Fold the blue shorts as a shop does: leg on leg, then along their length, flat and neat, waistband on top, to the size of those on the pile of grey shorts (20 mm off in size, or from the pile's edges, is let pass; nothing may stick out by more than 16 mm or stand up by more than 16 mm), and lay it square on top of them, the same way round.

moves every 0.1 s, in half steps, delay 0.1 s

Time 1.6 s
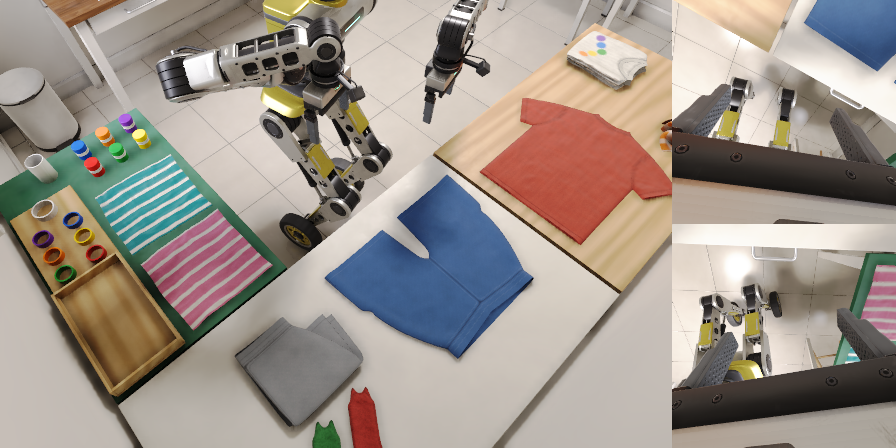C559 R494686427500600500446500416110e423647423 L562710463500600500446500416110e588668529

hold
E510504
E535513
E568525
E599536
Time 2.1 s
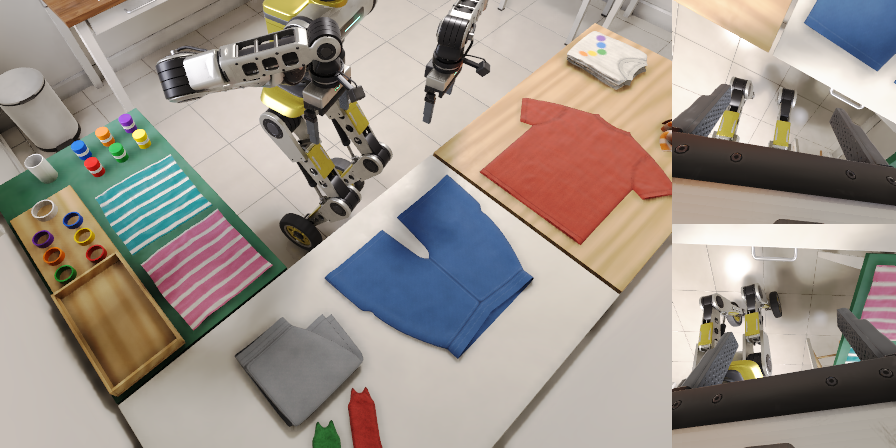C559 R494686427500600500446500416110e423647423 L562710463500600500446500416110e588668529

E617542
E618543
E601536
E568525
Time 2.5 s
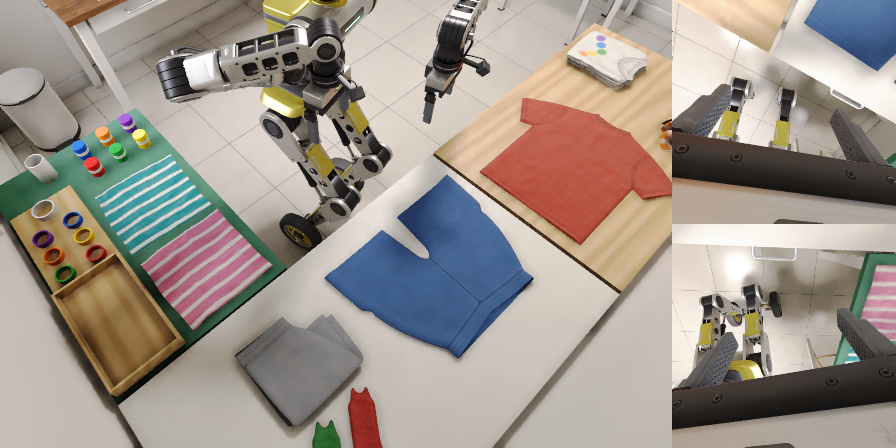C559 R494686427500600500446500416110e423647423 L562710463500600500446500416110e588668529

hold
hold
hold
hold
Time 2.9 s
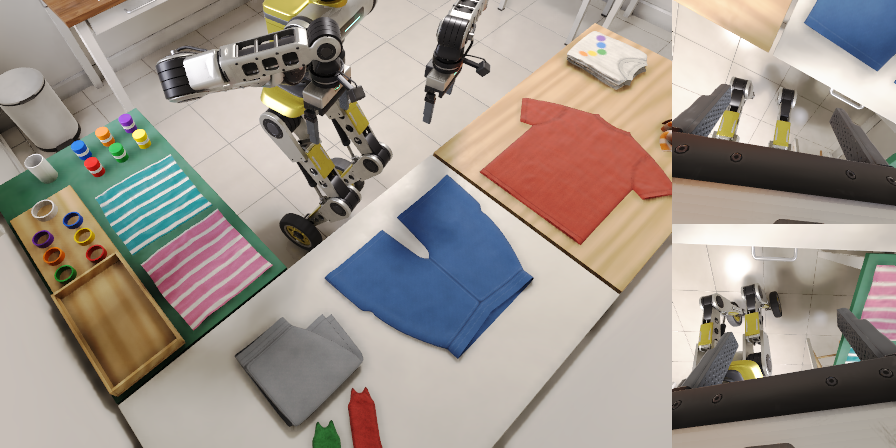C559 R494686427500600500446500416110e423647423 L562710463500600500446500416110e588668529

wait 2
L497500502504500507500
L492500505509500513500
L490500507512500518500
L488500508514500522500e496502493
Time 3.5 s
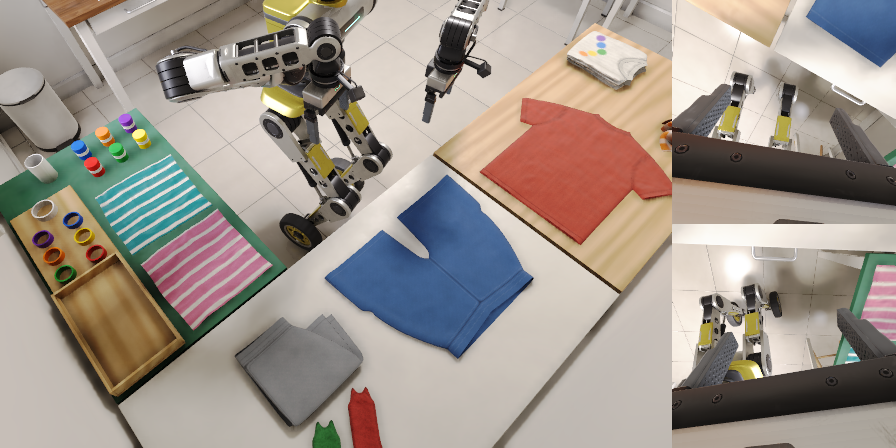C559 R494686427500600500446500416110e423647423 L561710463493600504446500416110e588670528

L487498509515500523500e495492496
L487498509516500525500e493498490
L485498510516500525500e493500490
L485498510516500525500e493502490
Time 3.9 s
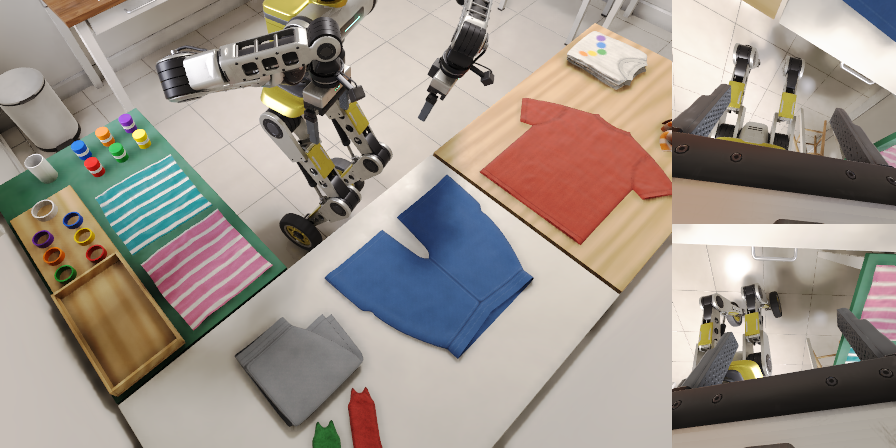C559 R494686427500600500446500416110e423647423 L558710465475596516446500416110e586669526

L487496509516500525500e493506490
L488498508515500523500e493506490
L490498507513500520500e493502490
L493498504510500515500e493498490
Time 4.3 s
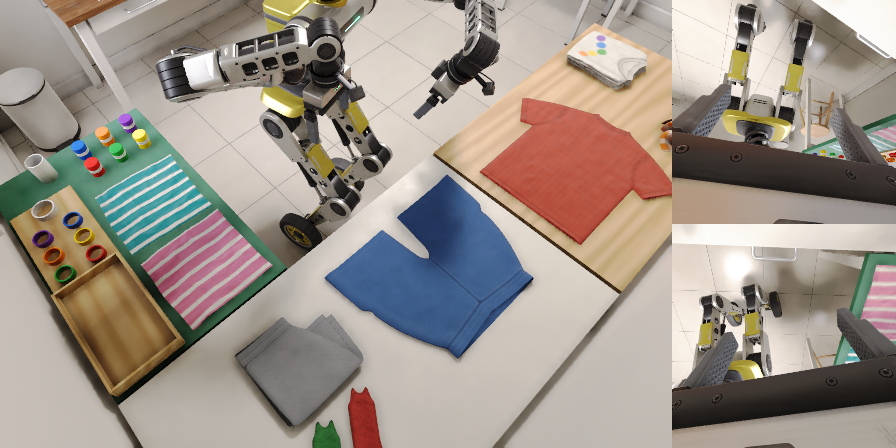C559 R494686427500600500446500416110e423647423 L556709467460588526446500416110e585670524

L497498502505500508500e496498493
Le499502498
hold
hold
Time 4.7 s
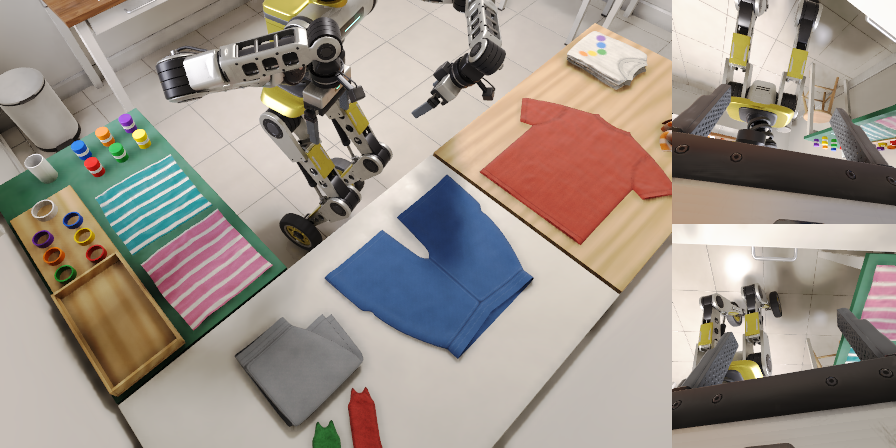C559 R494686427500600500446500416110e423647423 L555708468454584530446500416110e584670523

hold
B500500496
B500500489
B500500481
B500500474
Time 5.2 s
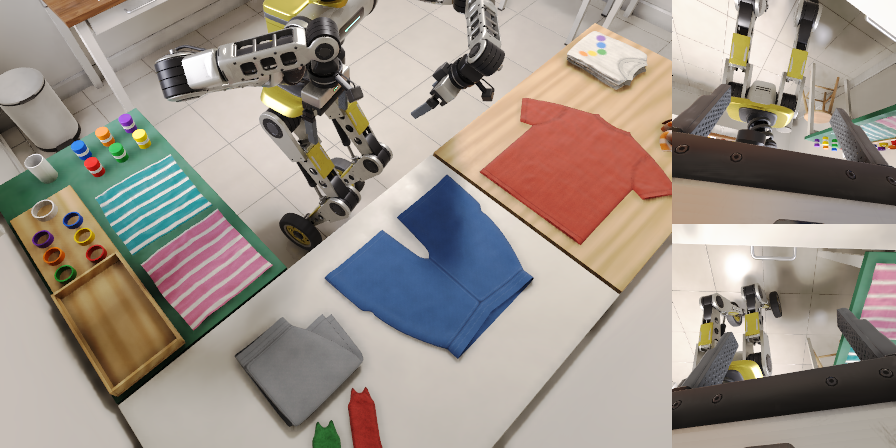C559 R492686427500600500444500417110e422647424 L554709467455584530445500417110e584670522

L497500499 B500500466
B500500459
R497500500 B500500452
B500500446
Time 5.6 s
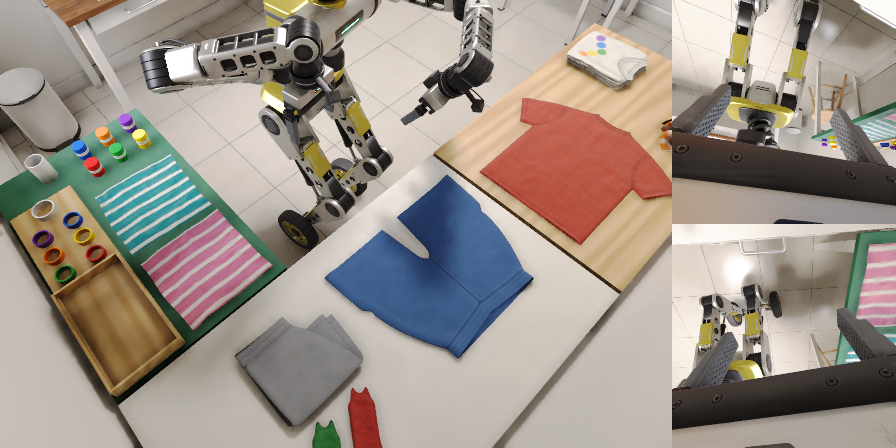C559 R482686426500600500436500423110e412647431 L547709460458584535437500423110e583670512

B500500440
B500500435
B500500430
L498500499 B500500426
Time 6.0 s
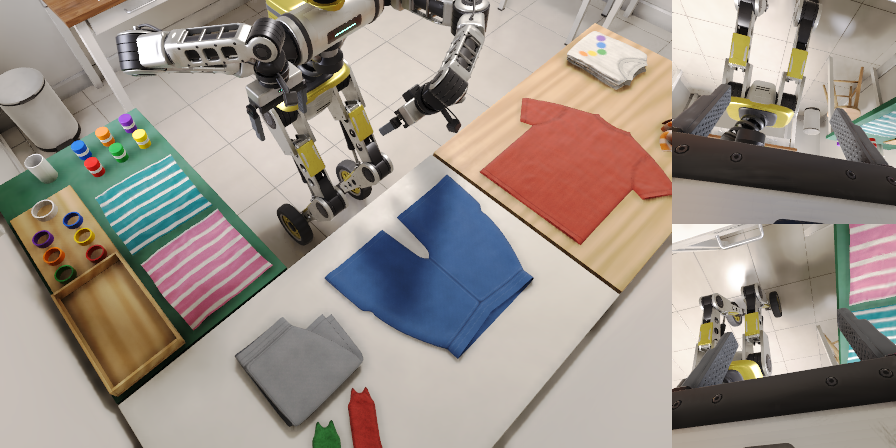C559 R461686429500600500422500437110e391647450 L532709449466584543422500437110e577670489

B500500423
L500500500500502500500 B500500421
B500500419
B500500417
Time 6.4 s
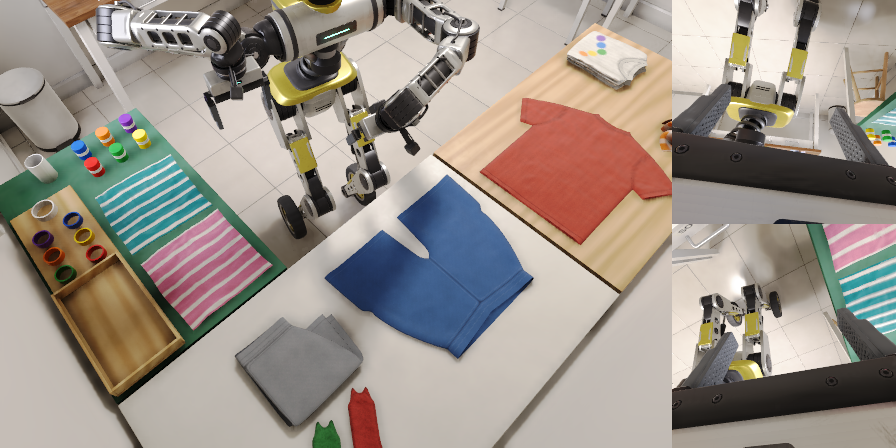C559 R442686436500600500411500455110e379647468 L515709440475584549411500455110e568670473

B500500416
R499500502 B500500417
B500500418
B500500420
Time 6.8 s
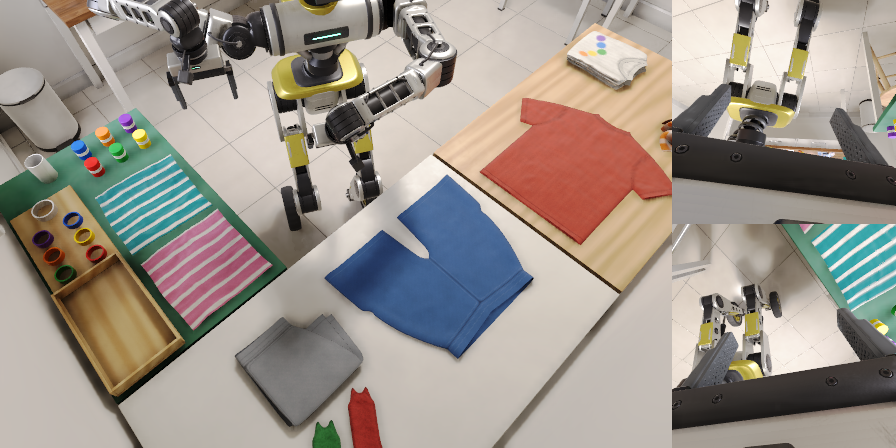C559 R420686450500600500402500479110e367647496 L492709436489584553402500479110e552670454

B500500423
B500500426
B500500429
B500500434
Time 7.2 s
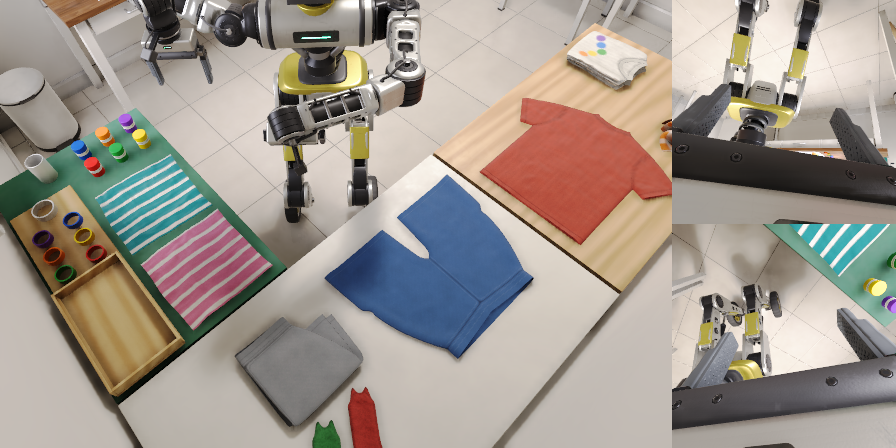C559 R404686467500600500400500502110e363647525 L470709436502584555400500503110e533670440

B500500439
R500500498 B500500445
B500500451
B500500458
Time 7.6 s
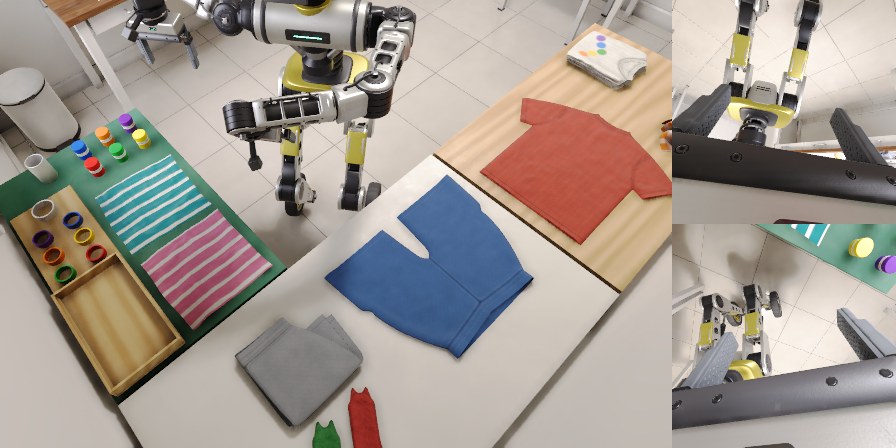C559 R393686485500600500403500523110e366647552 L452709441513584553403500523110e512670432

B500500465
R502500499 L502500499 B500500472
B500500480
L502500499500498500500 B500500488
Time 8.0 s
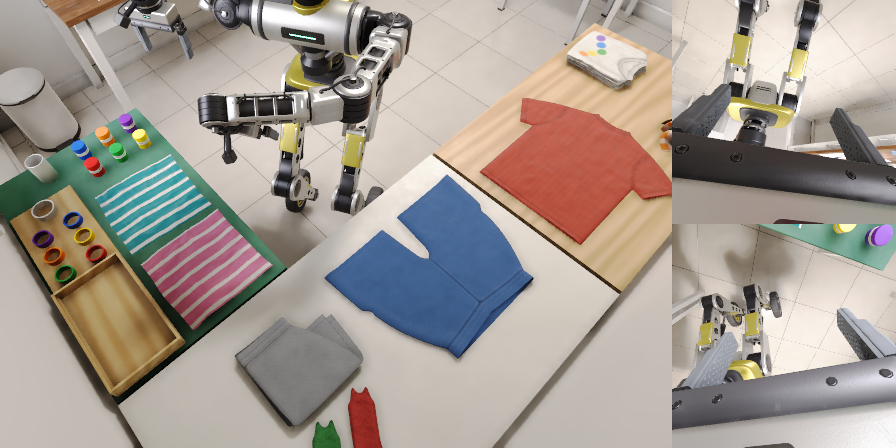C559 R390686494500600500405500532110e368647560 L444709445518584552405500532110e505670430

R499500498
B506500508
B516500524
R501500496 L501502496 B527501541
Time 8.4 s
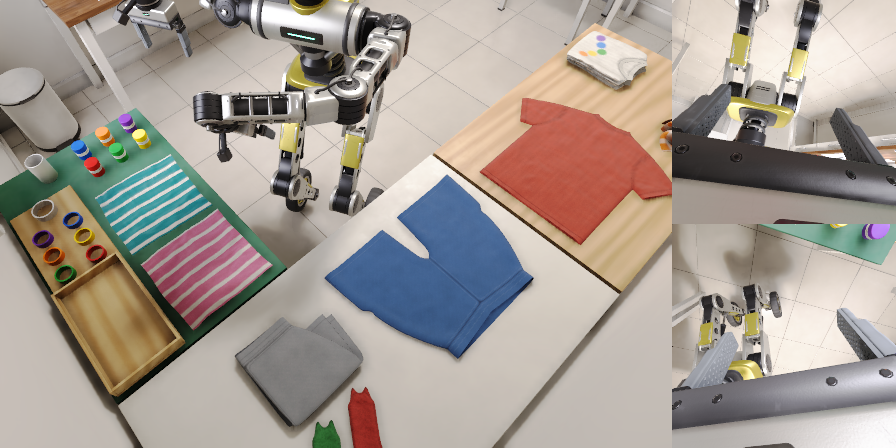C559 R389685493500600500405500532110e367647556 L444708444518584551405500532110e505670427

B536502555
B541502563
R501500498 B544503566
L500500500 B543503565
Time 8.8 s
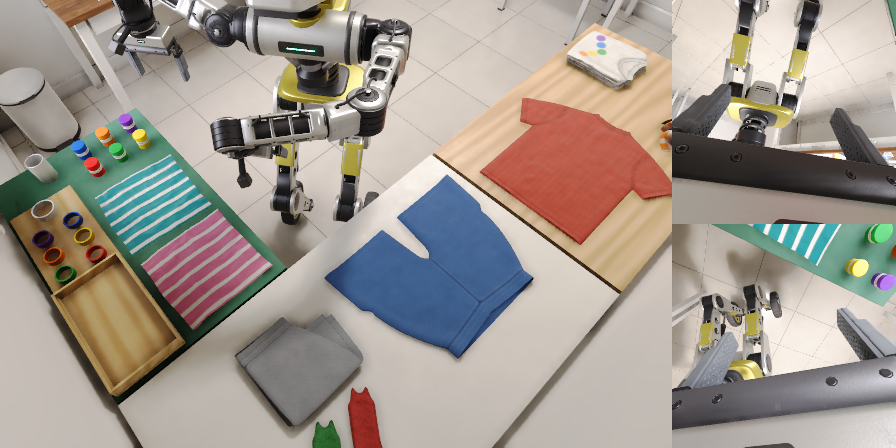C559 R391685466500600500402500518110e361647529 L453709425510584554402500518110e515670419

R502500498 B538502559
B530501548
R498500504 B521501534
B510501517
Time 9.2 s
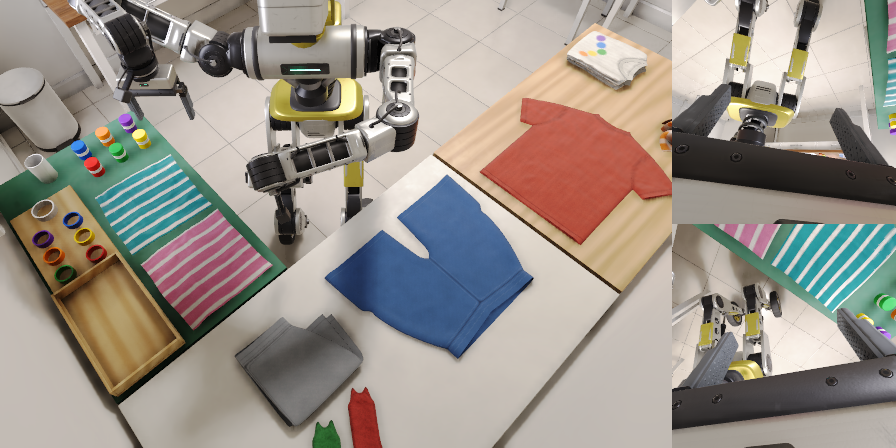C559 R400686433500600501400500500110e358646491 L467709405500584555400500500110e530670410

B503500504
R498498506 L498498504 B500500500
R498500502 B501500502
B503500505
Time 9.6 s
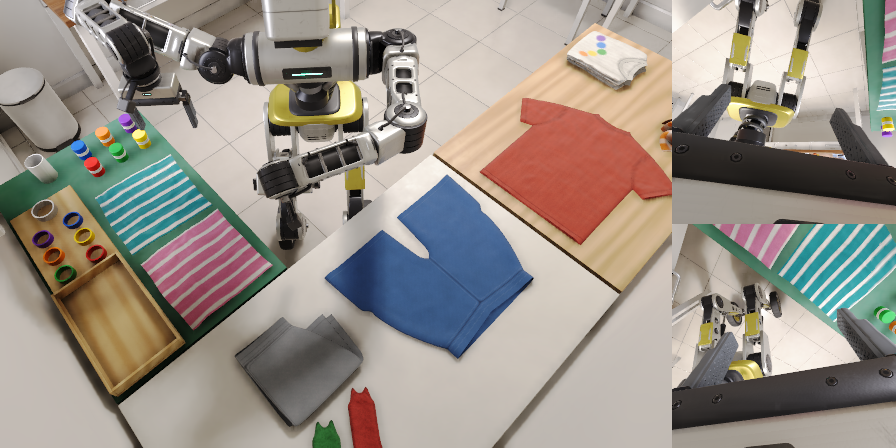C559 R401685429500600500400500497110e359647484 L470708402499584555400500497110e532670409

L500500498 B505500507
B506500508
B506500509
B507500511
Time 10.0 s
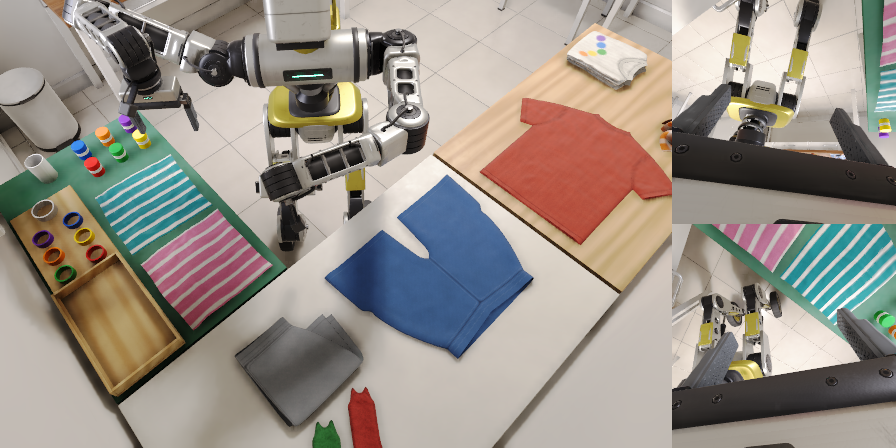C559 R403686426500600500400500495110e359647480 L472708400498584554400500495110e534670408

B508500512
B509500513
B509500514
B509500515
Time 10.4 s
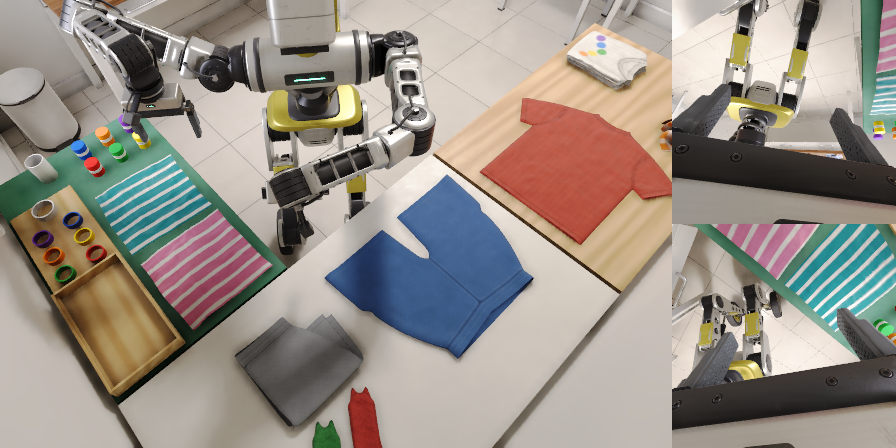C559 R406686419500600500400500491110e360647470 L475708396495584554400500491110e538670406

B510500515
B511500516
B511500516
B510500516
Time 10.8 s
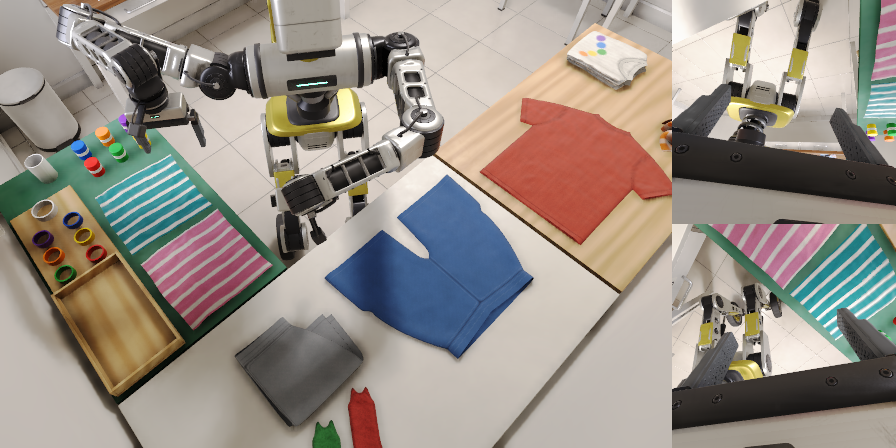C559 R409686412500600500401500487110e361647463 L480708392493584554401500487110e541670405

B510500516
B511500517
B511501516
B510501516
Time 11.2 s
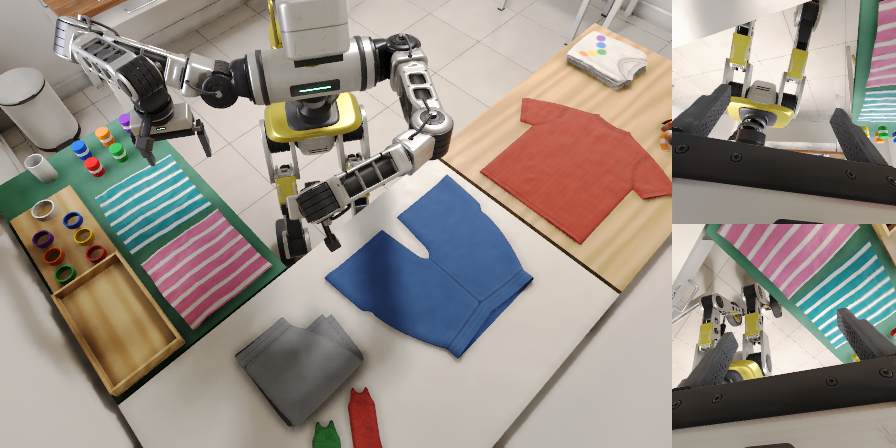C559 R413686404500600500402500482110e363647452 L485708387490584554402500482110e546670404

B509500515
B509500514
B509500513
B508500513
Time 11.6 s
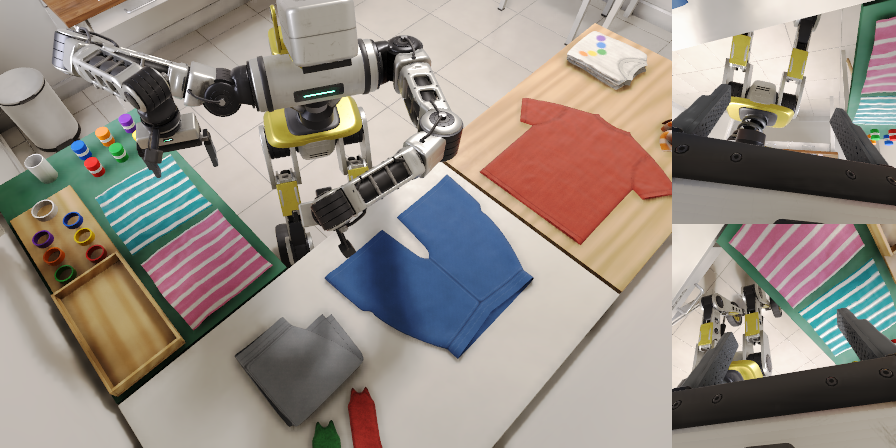C559 R418686396500600500403500477110e365647441 L491708383488584553403500477110e551670402

B507500512
B507500510
B506500508
B505500507
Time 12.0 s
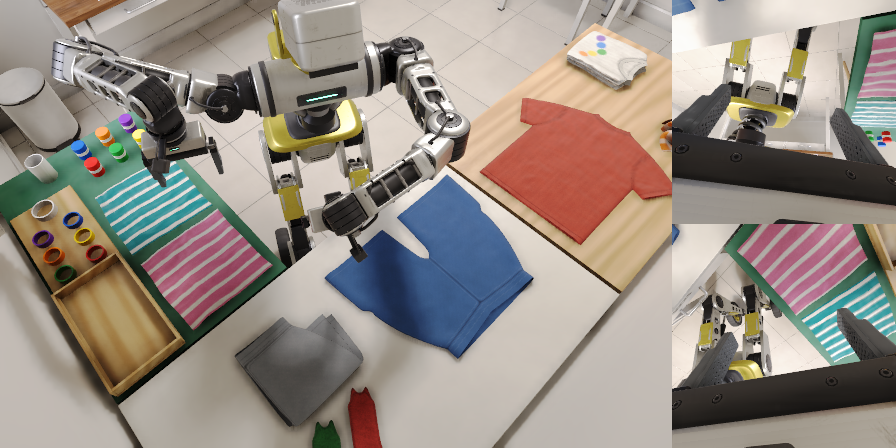C559 R421686391500600500403500474110e367647435 L494708381486584553403500474110e553670402

B504500506
B503500504
B501500503
hold
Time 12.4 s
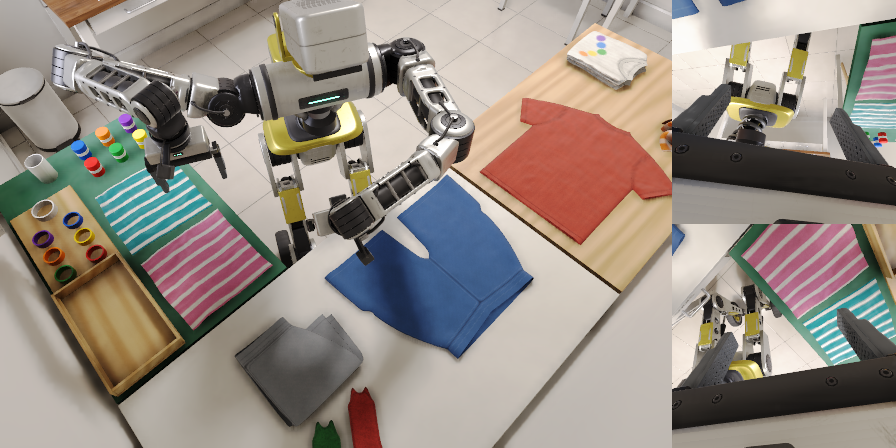C559 R423686388500600500404500473110e368647432 L496709379485584553404500473110e555670401

hold
B501500501
B502500502
B503500503
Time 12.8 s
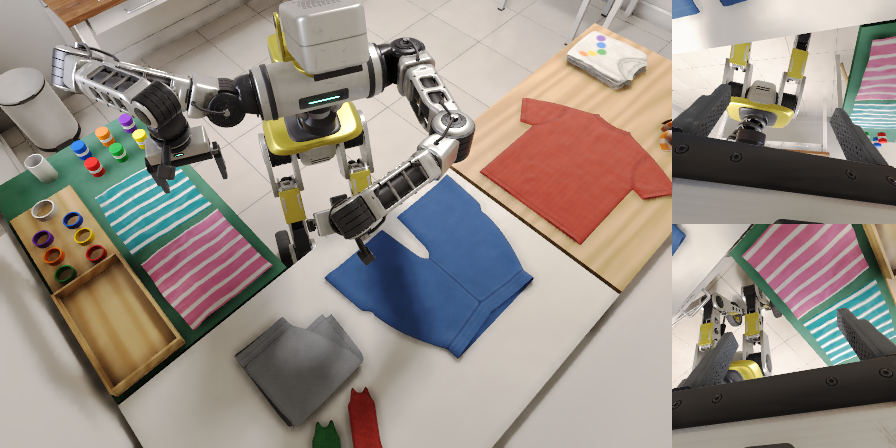C559 R424686388500600500404500472110e368647431 L497708379485584552404500472110e555670401

B503500504
B503500504
B503500505
B503500506
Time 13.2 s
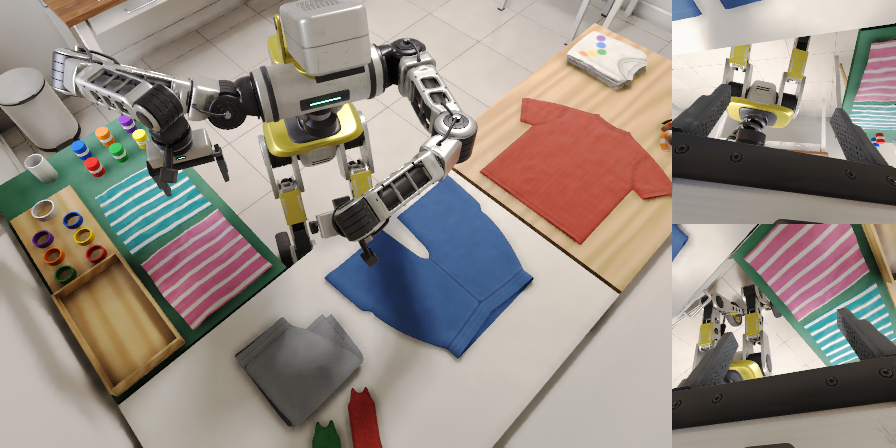C559 R425686386500600500404500471110e369647429 L498709378484584552404500471110e556670401

B504500507
B505500507
B505500507
B505500507
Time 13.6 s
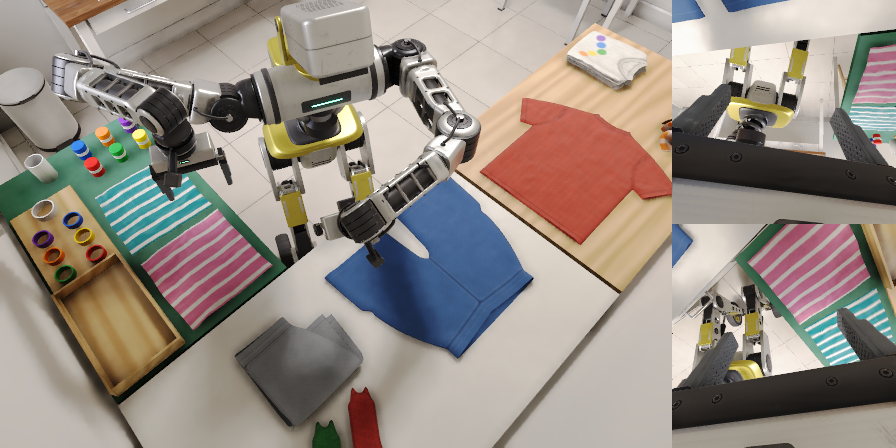C559 R427686384500600500405500469110e370647425 L500708377483584552405500469110e558670401

B505500508
B505500508
B505500508
B497501495
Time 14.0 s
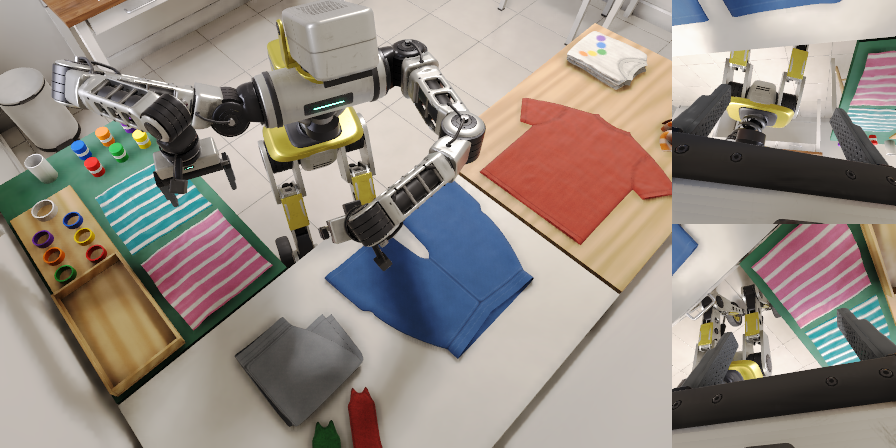C559 R429686381500600500405500467110e372647421 L503708375482584552406500467110e560670401

B492503487
B490503485
hold
hold
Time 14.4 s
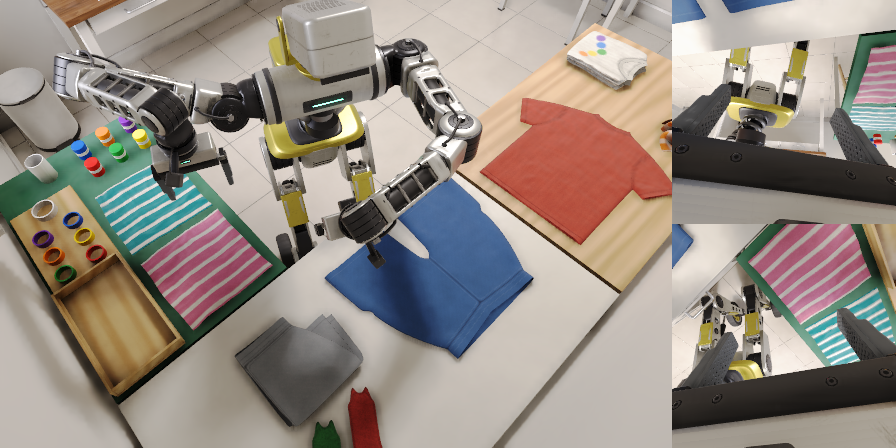C559 R426685386500600500404500470110e370647428 L499708378484584552404500470110e558670401

hold
hold
hold
hold
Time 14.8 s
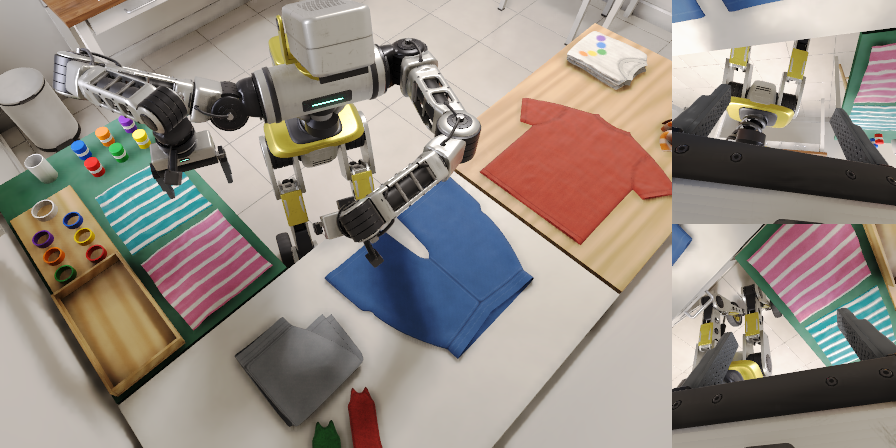C559 R427686385500600500405500470110e370647427 L500708378484584552405500470110e558670401

hold
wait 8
B498500497
B496500494
B495500492
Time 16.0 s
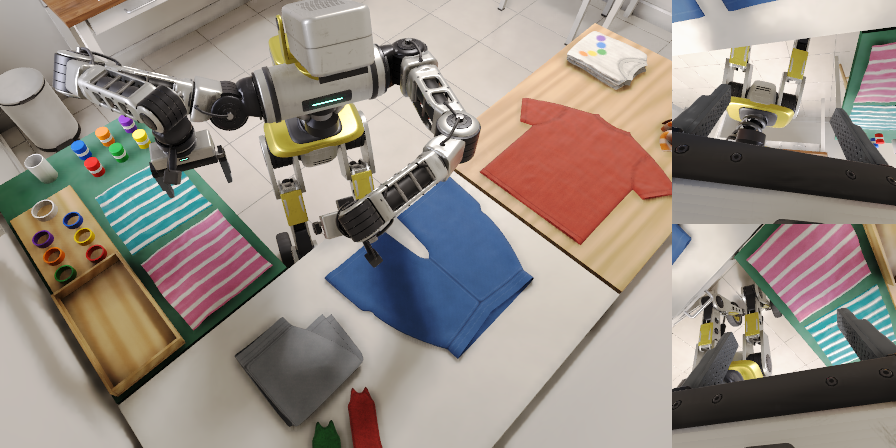C559 R426686386500600500404500471110e370647428 L499709378484584552404500471110e558670401

B496500493
L503502497500500500496 B501500502
L516510488495498496500
R503500497 L531520474491494495494
